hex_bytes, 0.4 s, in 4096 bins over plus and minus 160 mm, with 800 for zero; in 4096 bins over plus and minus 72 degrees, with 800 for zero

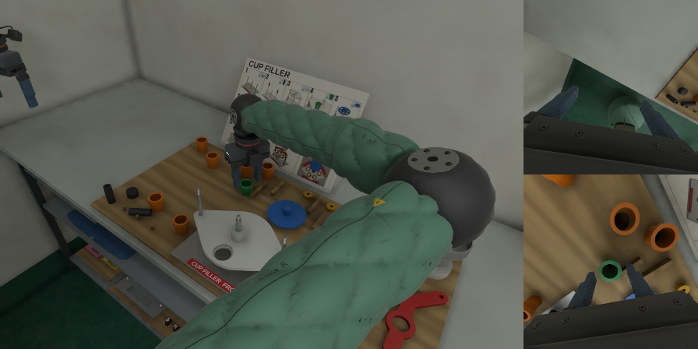R -16 588 715, 0 100 0, 87 0 49, 54. L -625 409 800, 0 100 0, 94 0 -33, 110. Base. Camera 647, 3 62 78, 100 -4 0

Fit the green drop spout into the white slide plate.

7FD7F68388007F77FB816800800800800800800000800800800
